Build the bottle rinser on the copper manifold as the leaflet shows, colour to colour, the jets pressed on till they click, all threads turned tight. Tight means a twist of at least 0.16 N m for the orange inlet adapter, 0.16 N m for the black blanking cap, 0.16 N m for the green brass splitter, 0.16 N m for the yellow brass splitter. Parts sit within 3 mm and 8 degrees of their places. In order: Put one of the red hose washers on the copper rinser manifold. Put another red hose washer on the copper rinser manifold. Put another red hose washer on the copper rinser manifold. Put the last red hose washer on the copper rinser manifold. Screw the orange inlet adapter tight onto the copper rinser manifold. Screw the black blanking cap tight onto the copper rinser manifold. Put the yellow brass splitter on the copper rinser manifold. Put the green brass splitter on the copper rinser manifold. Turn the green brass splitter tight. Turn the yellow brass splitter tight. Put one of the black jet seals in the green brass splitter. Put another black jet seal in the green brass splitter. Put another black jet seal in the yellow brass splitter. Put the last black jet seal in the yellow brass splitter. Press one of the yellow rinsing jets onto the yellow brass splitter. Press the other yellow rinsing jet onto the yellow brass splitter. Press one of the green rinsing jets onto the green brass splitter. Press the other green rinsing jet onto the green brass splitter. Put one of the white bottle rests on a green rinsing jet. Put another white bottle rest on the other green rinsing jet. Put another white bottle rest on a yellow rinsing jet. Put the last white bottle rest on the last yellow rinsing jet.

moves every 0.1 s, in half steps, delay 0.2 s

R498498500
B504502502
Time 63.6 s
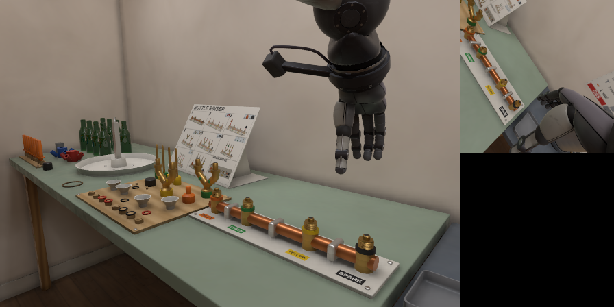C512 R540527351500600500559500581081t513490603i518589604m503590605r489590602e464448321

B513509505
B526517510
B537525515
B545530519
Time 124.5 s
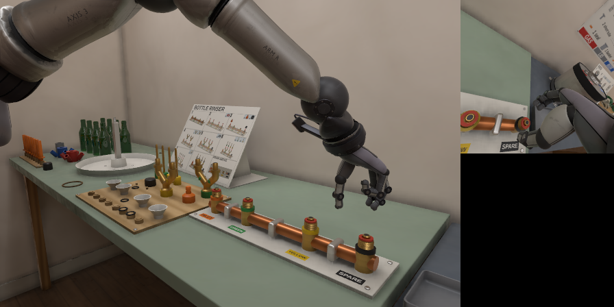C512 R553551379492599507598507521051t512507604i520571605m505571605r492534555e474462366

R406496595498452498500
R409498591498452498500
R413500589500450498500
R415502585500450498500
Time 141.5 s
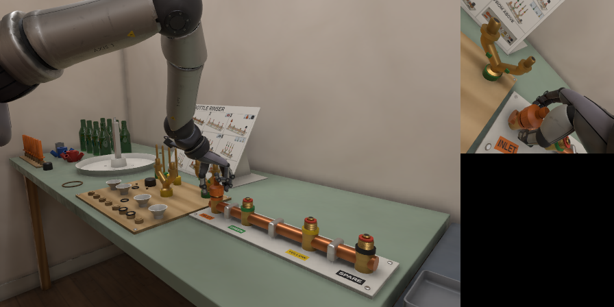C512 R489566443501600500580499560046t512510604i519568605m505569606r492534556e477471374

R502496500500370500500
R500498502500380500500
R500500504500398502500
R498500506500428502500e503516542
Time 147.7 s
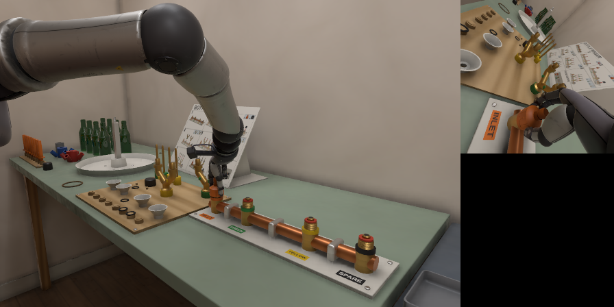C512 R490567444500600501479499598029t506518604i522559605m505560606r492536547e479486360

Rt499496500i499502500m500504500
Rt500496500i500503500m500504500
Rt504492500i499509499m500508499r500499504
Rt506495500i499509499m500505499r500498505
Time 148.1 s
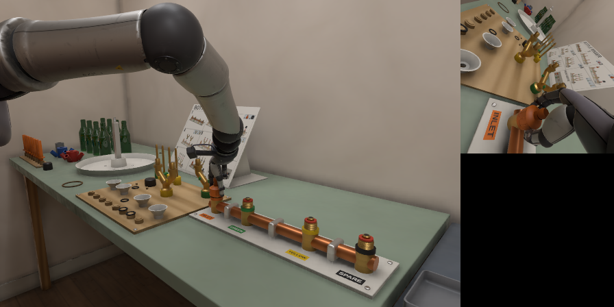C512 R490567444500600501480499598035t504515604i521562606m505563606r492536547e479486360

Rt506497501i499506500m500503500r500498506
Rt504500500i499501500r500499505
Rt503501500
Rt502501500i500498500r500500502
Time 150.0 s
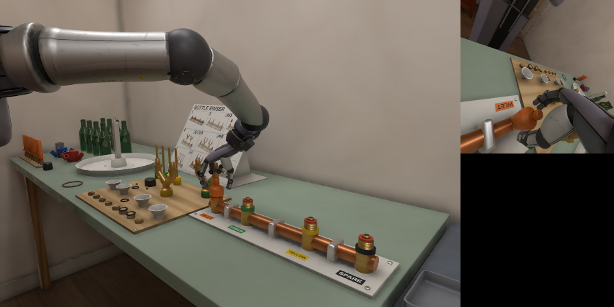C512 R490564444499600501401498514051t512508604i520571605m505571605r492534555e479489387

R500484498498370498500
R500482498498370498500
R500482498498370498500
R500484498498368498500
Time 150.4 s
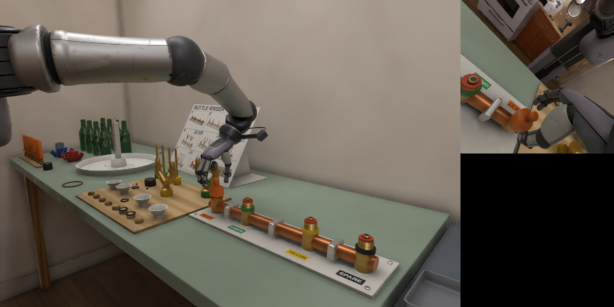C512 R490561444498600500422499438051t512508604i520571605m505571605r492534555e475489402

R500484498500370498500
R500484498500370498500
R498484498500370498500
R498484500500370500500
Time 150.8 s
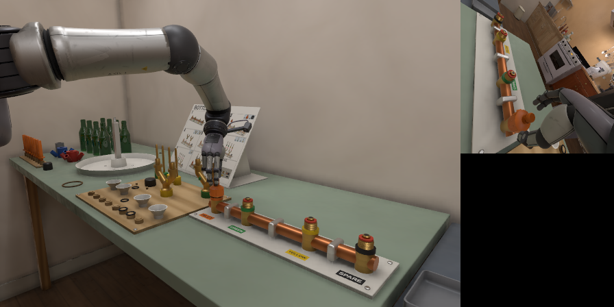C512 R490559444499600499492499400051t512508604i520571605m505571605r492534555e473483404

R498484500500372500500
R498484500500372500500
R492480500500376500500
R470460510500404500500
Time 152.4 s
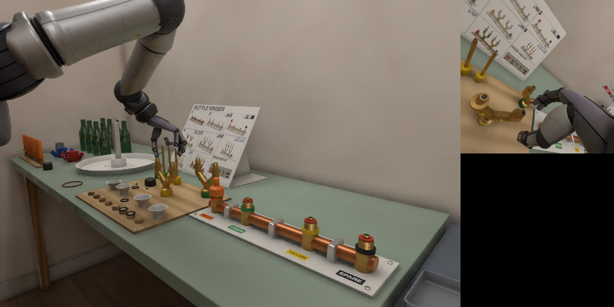C512 R453547470501600500593500536051t512508604i520571605m505571605r492534555e466464407

R434526595502450502500
R436536597502450502500
R442548597500452502500
R455566585502458500500
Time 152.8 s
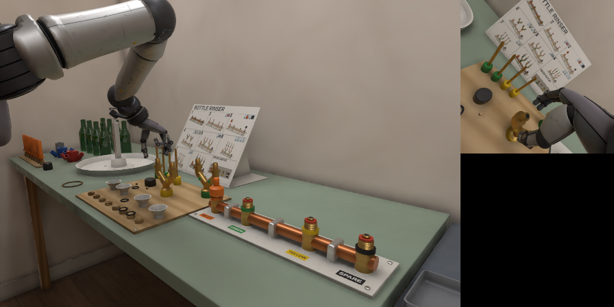C512 R441551486501600500577500563051t512508604i520571605m505571605r492534555e460468418

R467578567502464500500
R481576542502474500500
R492560520502482500500
R498536506
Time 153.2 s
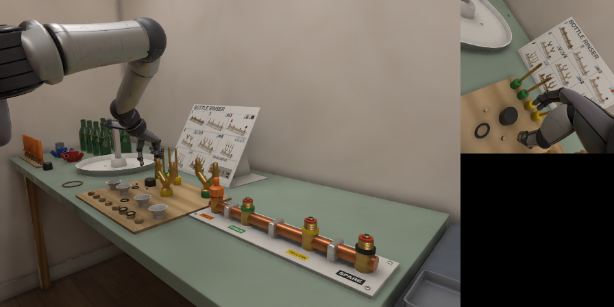C512 R432562502500600499557500582051t512508604i520571605m505571605r492534555e453477428

hold
hold
hold
R500508500
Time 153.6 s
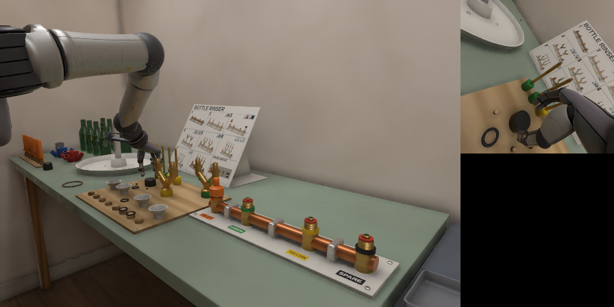C512 R431570504500600500551500586051t512508604i520571605m505571605r492534555e451482431

R500518500
R500530498
R498536498e498528504
R498534498e498528504
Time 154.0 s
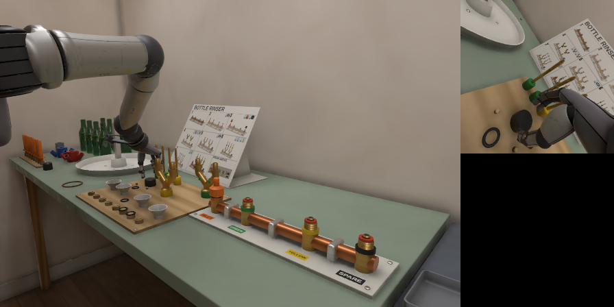C512 R431572504500600500551500586051t512508604i520571605m505571605r492534555e451484431

R498526500e498526504
R498514500
R498506500500500500500
hold
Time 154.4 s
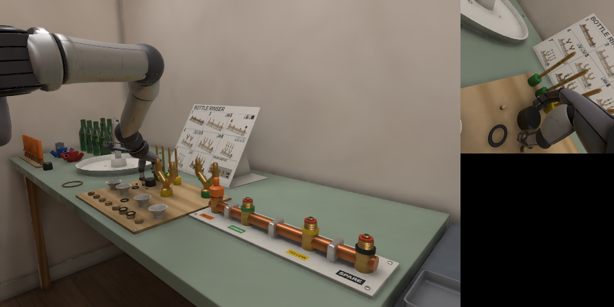C512 R431578504500600500551500586051t512508604i520571605m505571605r492534555e451488432

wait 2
Rt500506500i500494500m500495500
hold
Rm500495500
Rt500504500i500495500m500495500
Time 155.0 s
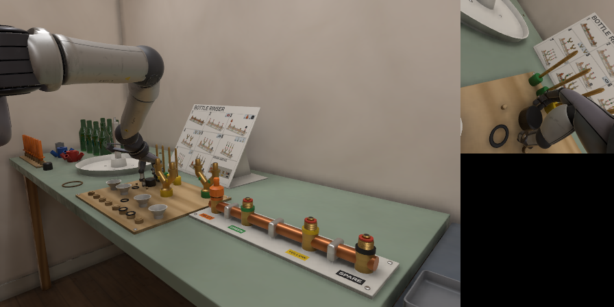C512 R431578504500600500551500586049t512509604i520570605m505570606r492534555e451489432

Rt500504500i500495500m500495500
Rt500504500i500495500m500494500
Rt500504500i500495500m500494500
Rt501500500i499500500m500499499
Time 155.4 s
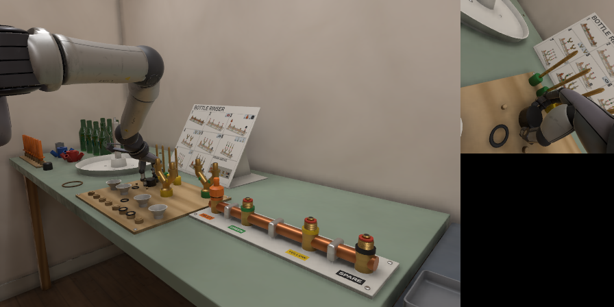C512 R431578504500600500551500586036t512515604i520563605m505563606r492534555e451489432

Rt501511498i499496499m500495498r500500499
Rt502522495i499491498m499491496r500500497
Rt502529491i499487497m499487495
hold
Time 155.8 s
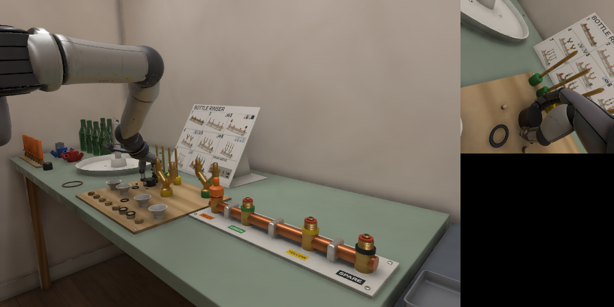C512 R431578504500600500551500586033t513515604i520561605m505561605r492534555e451489432

Rt502528491i498486496m500485495r500500498
Rt502527491r500500498
Rr500500498
Rr500500498
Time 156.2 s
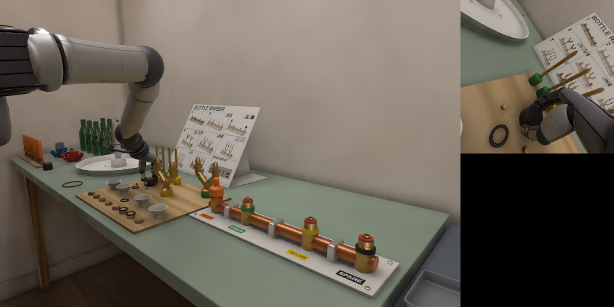C512 R431578504500600500551500586030t513518604i520560605m505561605r492534552e451489432

hold
Rr500500498
R498492500
R498480498
R498466498r500501499
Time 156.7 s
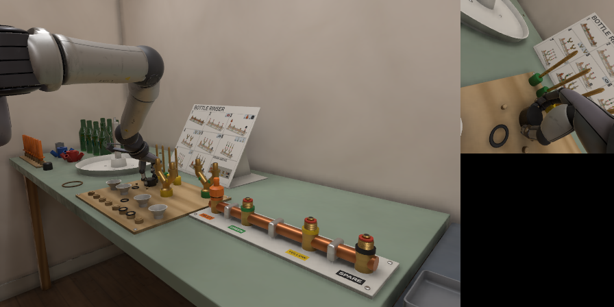C512 R431578504500600500551500586030t513518604i520560605m505560605r492534549e451489432

R500452500
R500438500
R500428500
R498416498t501527491r500501499
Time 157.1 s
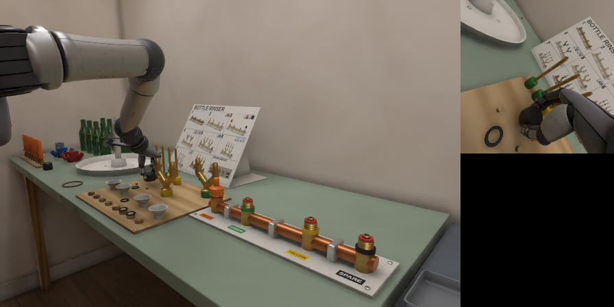C512 R431572504500600500551500586030t513518604i520560605m505560605r492534548e451486431

R498402500
R498392500
R496392500e508444472
R496408498
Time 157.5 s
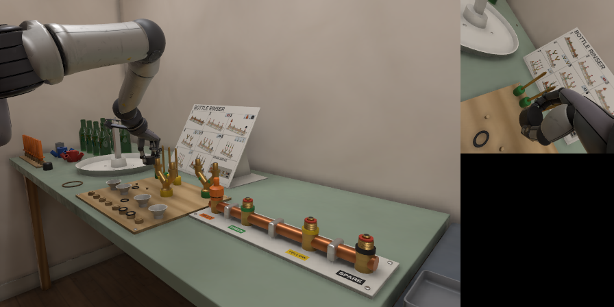C512 R431557504500600500551500586030t512518604i520560605m505561605r492535547e453476428

R498430498
R498456500
R498478500
hold
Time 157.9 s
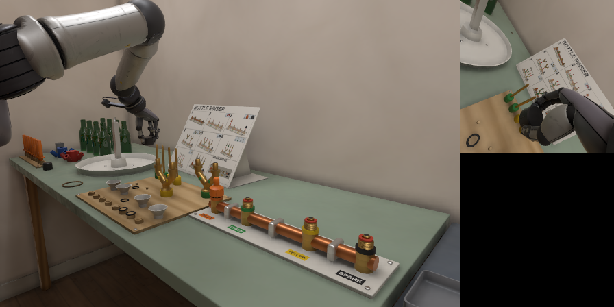C512 R431541504500600500551500586030t512518604i520560605m505561605r492536547e454467424

hold
hold
B500497499
R498498500 B500490496
B500479491
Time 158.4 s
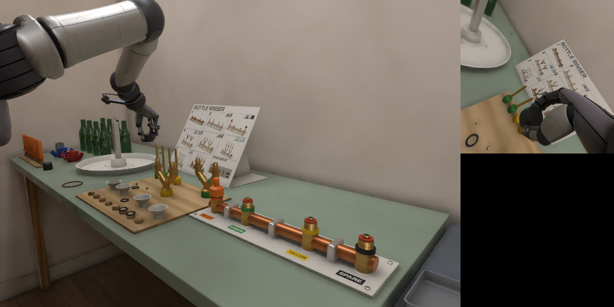C512 R431540504500600500551500586030t512518604i520560605m505561605r492536547e454466423

R504498496 B500468485
B501458481
B501449477
B500442474
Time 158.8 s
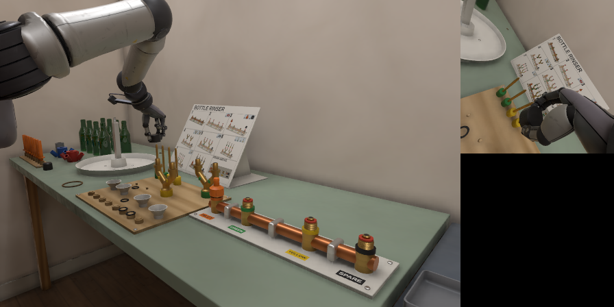C512 R440540499500600500553500585030t512518604i520560605m505561605r492536547e462466417

B500437472
B500434470
B500433469
B499433470
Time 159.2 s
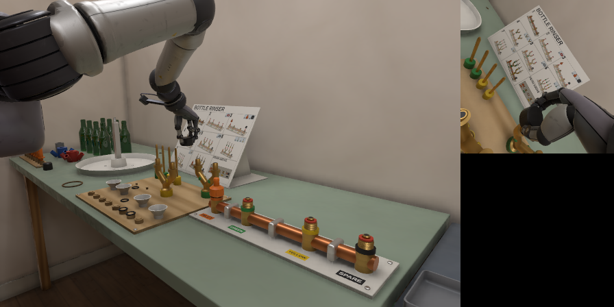C512 R471540481500600500559500581030t512518604i520560605m505561605r492536547e485466397

B499436472
B500441473
B500447476
B500455480
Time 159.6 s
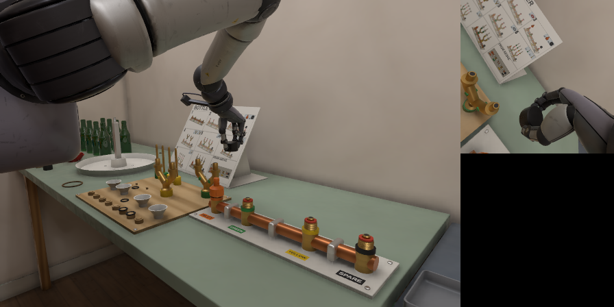C512 R504540455500600500566500575030t512518604i520560605m505561605r492536547e510466372

Rt503527491r499501500 B500464484
B501475488
B501486493
hold
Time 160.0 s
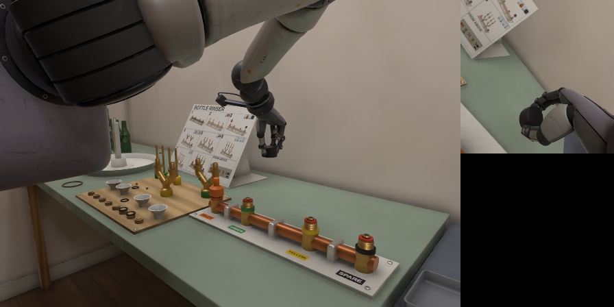C512 R526540436500600500571500571030t512518604i520560605m505561605r492536547e527466353

hold
hold
hold
hold
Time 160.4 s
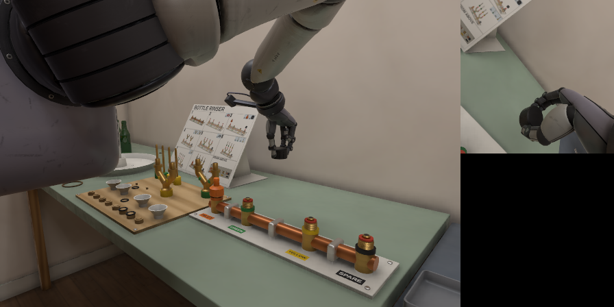C512 R529540433500600500572500570030t512518604i520560605m505561605r491536547e530466349

R504502486500498500500
R510506472500496500500
R525514446500492500500
R535518423500488500500
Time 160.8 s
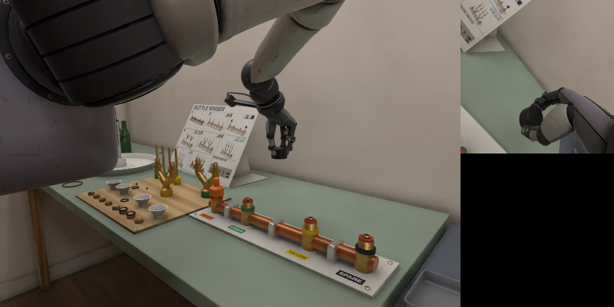C512 R529540433500600500571500570030t512518604i520560605m505561605r491536547e530466349

R544522405500482500500
R548524397500478500500
R550526395500474500500
R550526395500472500500e528518380
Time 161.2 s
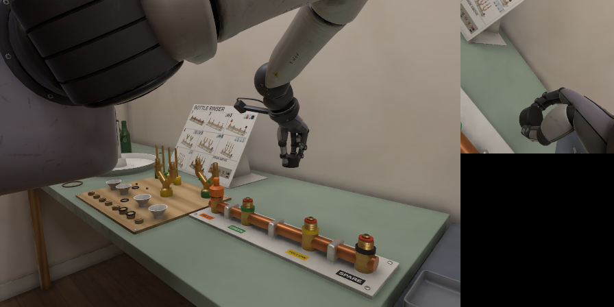C512 R535543421500600500566500575030t512518604i520560605m505561605r491536547e536465337

R550526395500472500500e520524378
R550526395500472500500e510524382
R550528395498474500500e500522388
R548530397498476500500
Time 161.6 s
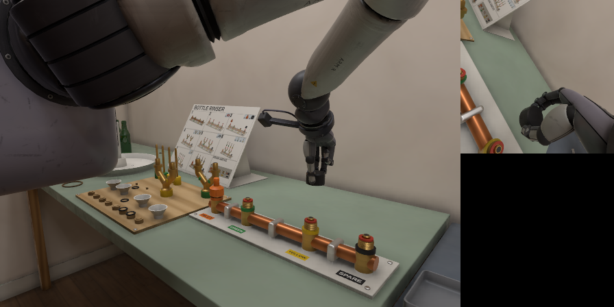C512 R545548402500600501553499585030t512518604i520560605m505561605r491536547e541468316

R546534403500478500500
R541536413500482500500
R531536436500488500500
R519534460498492500500
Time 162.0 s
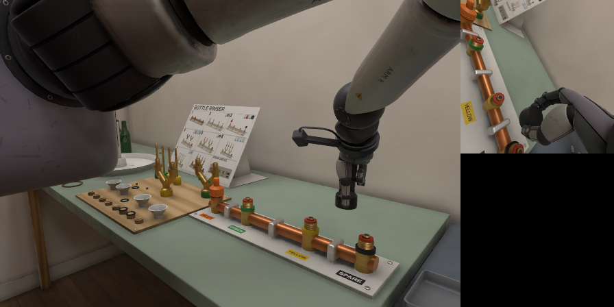C512 R554554383500600500539500592030t512518604i520560605m505561605r491536547e540472297

R508522482
hold
Rt504528491
hold
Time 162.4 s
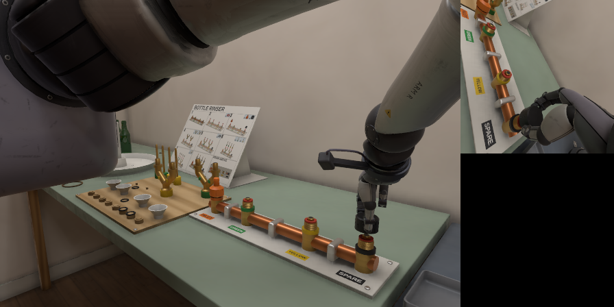C512 R558560374500600500533500594030t512518604i520560605m505561605r491536547e539474291

hold
Re500494504
Re500472524
Re497452542
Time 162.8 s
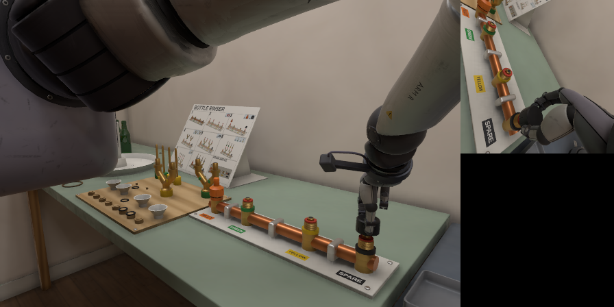C512 R558560373500600500533500594030t513518604i520560605m505560605r491536547e539474291

Re495446550
Re493452546
Re493462540
Re493472532
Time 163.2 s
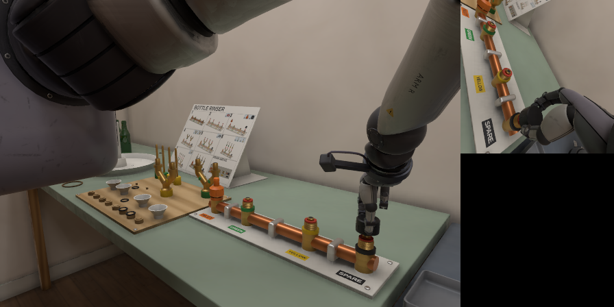C512 R558560374500600500533500594030t513518604i520560605m505560605r491536547e539467297

hold
hold
hold
hold
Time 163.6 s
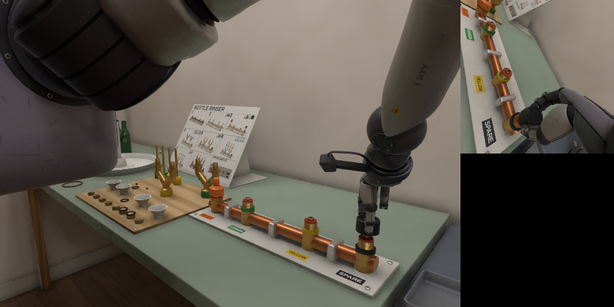C512 R558560374500600500533500594030t513518604i520560605m505560605r491536547e538462303

R498510502
R498520502e508518500
R498526502t502528491m500486496e512528498
R498526502
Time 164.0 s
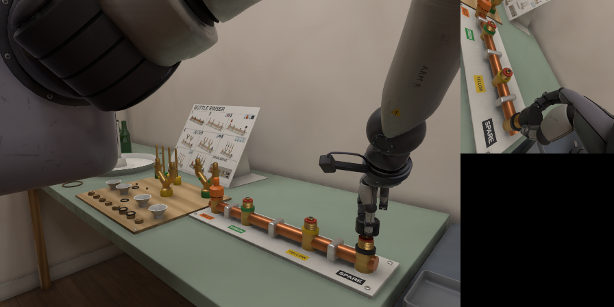C512 R558561374500600500533500594030t513518604i520560605m505560605r491536547e538462303

R498522502
R498516500
R498508500
hold
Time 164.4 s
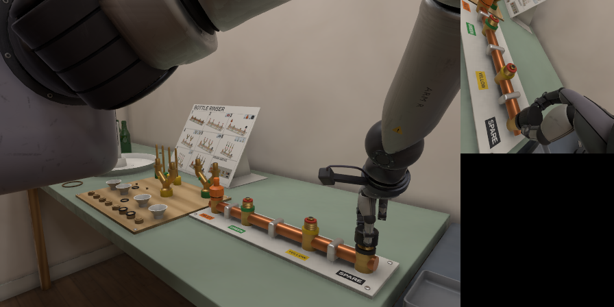C512 R558566374500600500533500594030t512518604i520560605m506561606r491536547e540467302

hold
R498504500500510500500
R500502498500522500500
R500502498500542500500
R500502498498558502500
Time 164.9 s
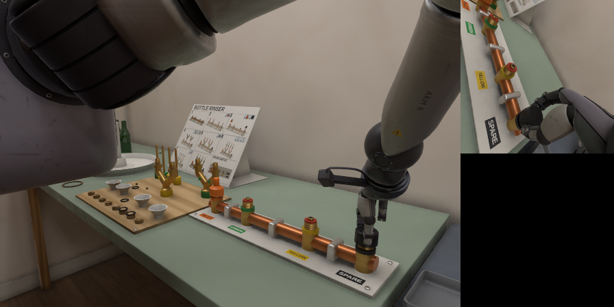C512 R558566374500600500535500594030t512518604i520560605m506561606r491536547e540469301

R500502500498578502500
R498502500500594500500
R496502500500608500500
R494504500500618500500
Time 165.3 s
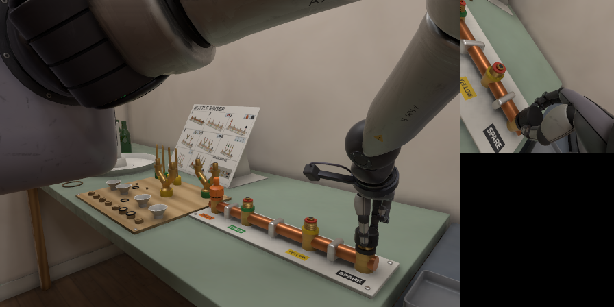C512 R558566374499600500562501578030t512518604i520560605m506561606r491536547e541476296

R494504500500622500500e513512592
R492504500498624500500
R492504498498624500500
R492504500498626500500
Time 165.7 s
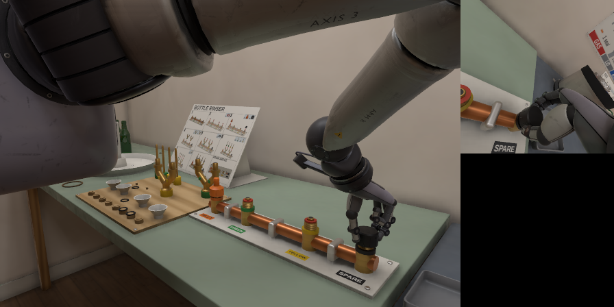C512 R558566374499600501598501520030t511518604i520560605m506561606r491536547e544478307

R492504500498626500500
R492504500498624500500e493534568
R494504500500624502500e493538556
R494504500500624502500
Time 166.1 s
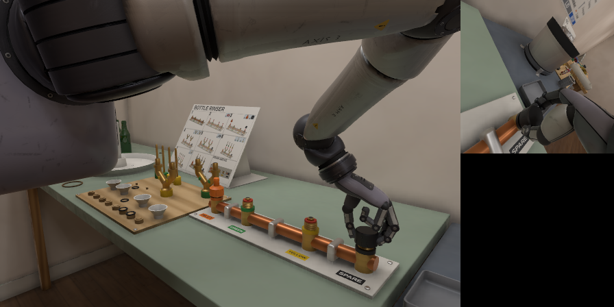C512 R558566374500600501584500446030t512518604i520560605m506561606r491536547e544481323

R494504500500626502500
R494504500500624502500
R496504500500624502500
R496504500500624502500
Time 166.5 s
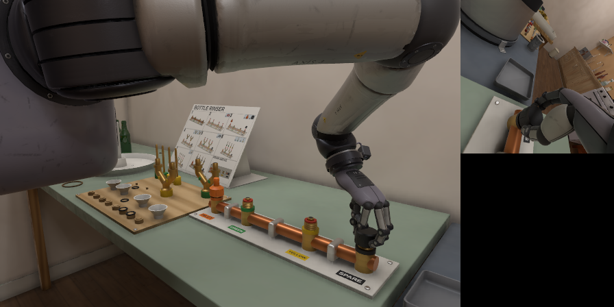C512 R558566374500600501523501403030t512518604i520560605m506561606r491536547e542487332

R496502500500626500500
R496502500500626500500
R496502500500624502500
R496502500500622502500
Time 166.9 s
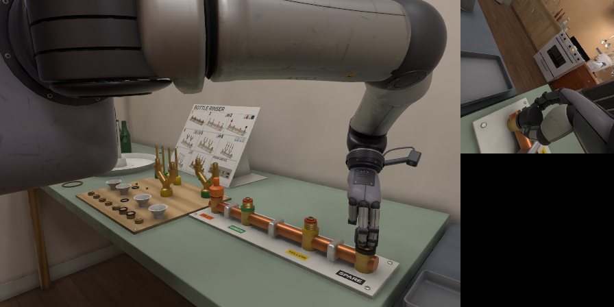C512 R558566374501600501449501414030t512518604i520560605m506561606r491536547e542493333

R496504500500608502500
R496504500500590502500
R496504500500556500500t505528490i498487497m499485494
hold
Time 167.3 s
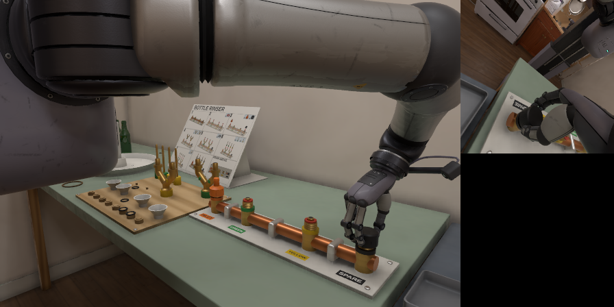C512 R558566374501600500404501470030t512517604i520559605m506560606r491536547e544495326

R496504502500508500500
hold
R498504500i499488497m499487495
Rt502522494i499491498m499490497
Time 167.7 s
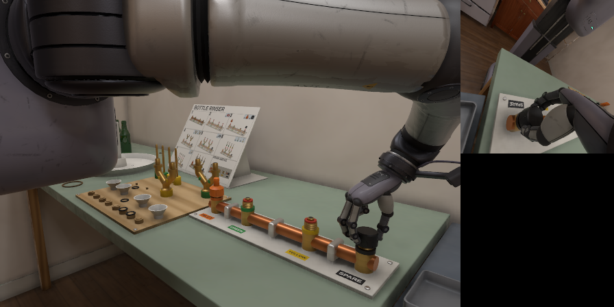C512 R558566374501600500400501494030t512517604i520559605m505560605r491536547e544495321

Rt501508499i500497499m500496499
Rt500499500i500501500m501500500
Rt500498500i500502500m501502500
Rt500497500i500503500m500503500
Rt500496500i500504500m500504500
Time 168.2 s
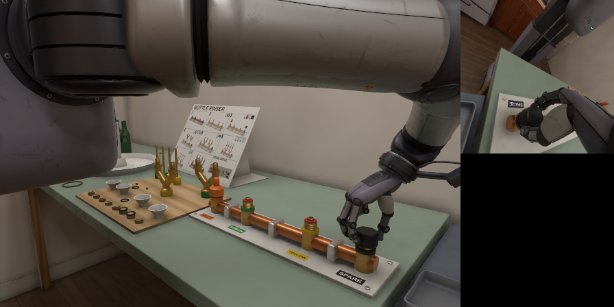C512 R558566374500600500400500495033t512515604i520560605m505561605r491536547e544495321

Rt500494500i500507500m500507500r500499504
Rt500496500r501498505
Rt500498500m500503500r501498506
Rr500499505
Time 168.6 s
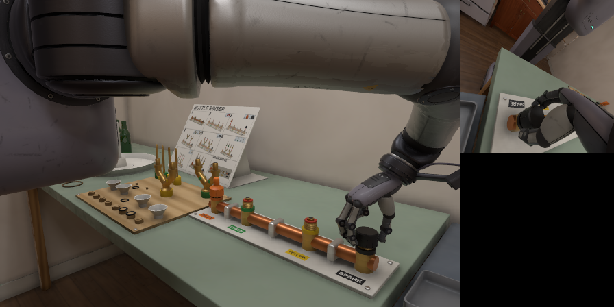C512 R558567374500600500400500495044t512510604i520566605m505567605r491536549e544495321

R498498500500496500500
R498496500500476500500t500501500
R498496500500450500500
R498498502500418500500
